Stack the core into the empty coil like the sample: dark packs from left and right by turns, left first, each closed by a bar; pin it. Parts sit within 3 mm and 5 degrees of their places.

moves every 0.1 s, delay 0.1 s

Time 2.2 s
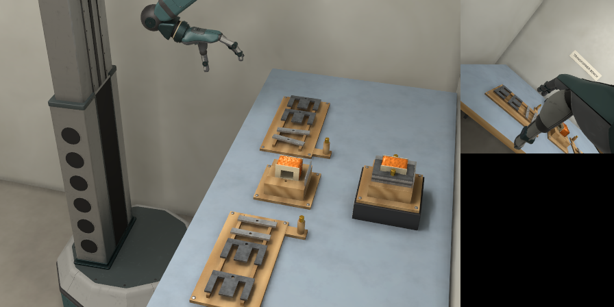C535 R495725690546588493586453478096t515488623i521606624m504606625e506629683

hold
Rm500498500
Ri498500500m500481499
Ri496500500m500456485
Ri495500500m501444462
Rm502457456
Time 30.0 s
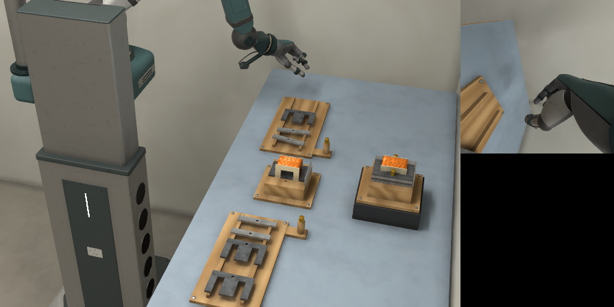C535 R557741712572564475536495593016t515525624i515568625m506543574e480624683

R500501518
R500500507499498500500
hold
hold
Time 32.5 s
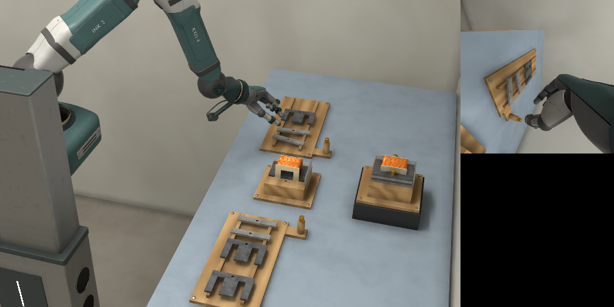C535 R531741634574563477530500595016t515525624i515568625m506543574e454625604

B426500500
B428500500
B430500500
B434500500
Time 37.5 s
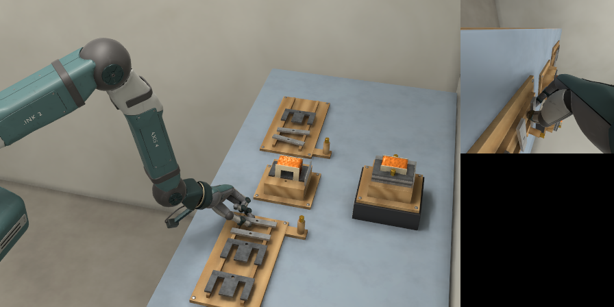C535 R509764558575562476530500595003t515534624i516560625m506543573e439645531

Rt502524490m500500497
Rm500500497
Rt505522491i499476489m500500497
Rt508521492m500500497
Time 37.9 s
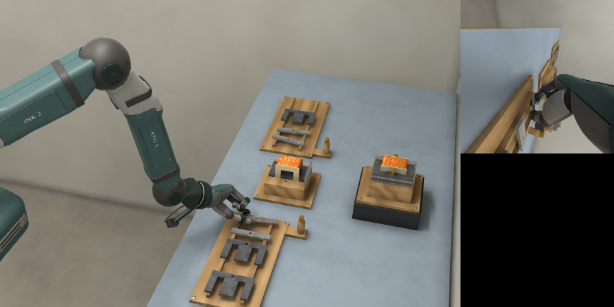C535 R509764558575561476530500595000t511537622i523559625m506544570e439645531

hold
R499496498501500499500t511522491m500500497
R497487494503502498500
R495483488506504497500t507523491i503477490m500500497
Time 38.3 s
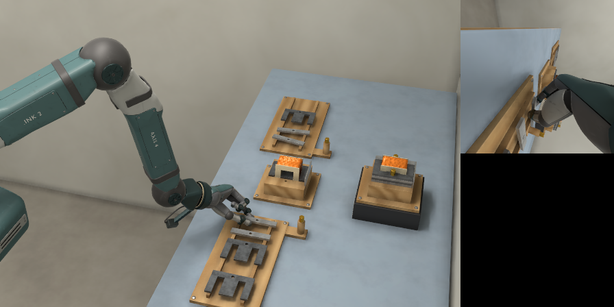C535 R508763558576561477531499595002t516535624i517559625m506544566e439645530

R492484481510506494500
R490488476513508493500
R490490474514508492500t501524490m500501498
R490490474514508492500
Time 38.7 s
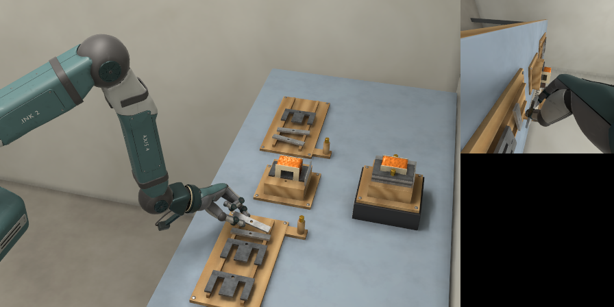C535 R504756549579558479539479590002t519535624i516559625m506544564e439642526

R490489474514507492500
R491489475513507492500
R492490477512506492500t500523491
R494494483509504494500
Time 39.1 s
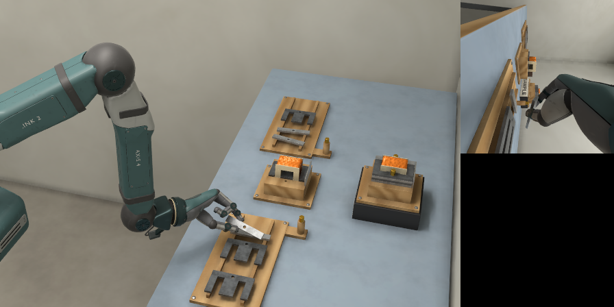C535 R500752539583552482544458579002t519535624i516559625m506545563e442645522

R497498491504502497500
hold
hold
hold
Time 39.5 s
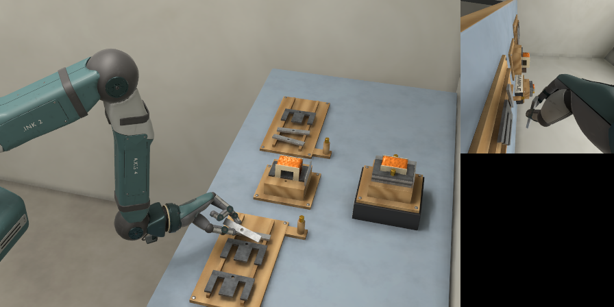C535 R499751537584551482544454577002t518535624i516559625m506545563e443646521

hold
B501500500
Rt500523491 B507500500
B520500500
B534500500
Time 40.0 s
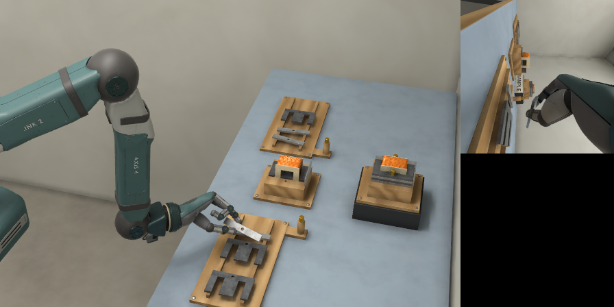C535 R500751538584551482544454577002t518535624i516559625m506545563e443646522

B547500500
B556500500
B562500500
B563500500
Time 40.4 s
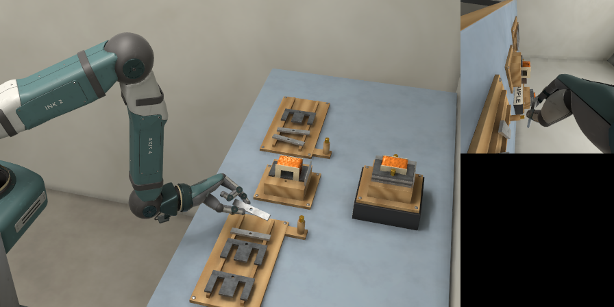C535 R506751558584551482544454577002t517535624i516559625m506545563e449646539

B561500500
B555500500
B546500500
B534500500
